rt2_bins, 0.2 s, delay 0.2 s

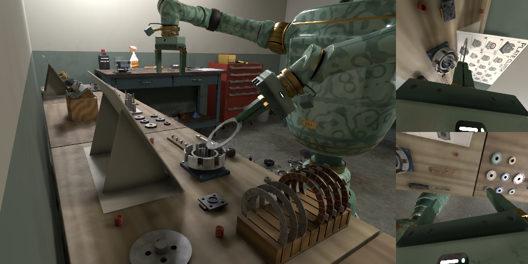R 501 -367 261, 0 0 -100, 36 -93 1, 110. L 503 58 179, 66 -39 -65, 62 -22 76, 1. Base. Camera 907 526 342, -49 -82 -31, -86 51 2

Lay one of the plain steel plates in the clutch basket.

0 128 128 128 128 128 128 0 127 104 106 118 94 114 255 128 128 128
